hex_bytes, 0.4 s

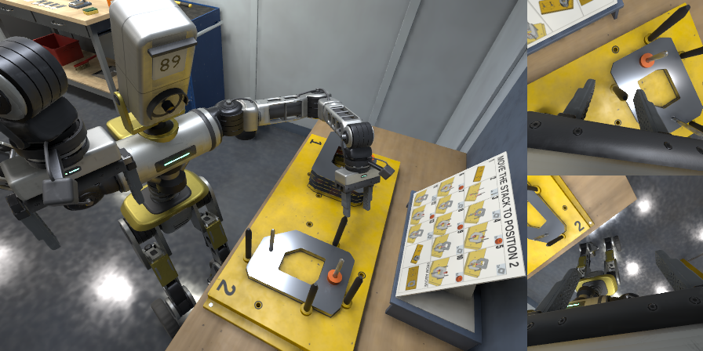R -224 348 260, 0 100 0, -74 0 -68, 110. L 283 625 513, 14 92 -37, -92 -2 -39, 56. Base. Camera 814, 3 70 71, 100 -4 0

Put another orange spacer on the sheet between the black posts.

80080080080080080000051349F6B277D7B18C37CA800800800
